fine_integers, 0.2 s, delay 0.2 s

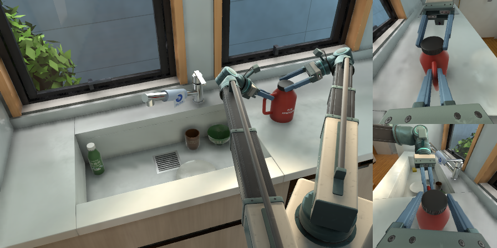R 330 -753 1013, 76 50 -41, 55 -84 0, 62. L 374 -699 974, -53 -63 -58, -76 64 0, 14. Camera 72 426 1756, 42 -66 -63, -87 -49 -6
33047,-75268,101321,-23067,-6827,-14915,6226,37354,-69919,97427,9377,-20205,4884,1362

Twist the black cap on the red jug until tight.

33107,-75306,101272,-23911,-5489,-15312,5289,37342,-69925,97318,9419,-20208,4822,10
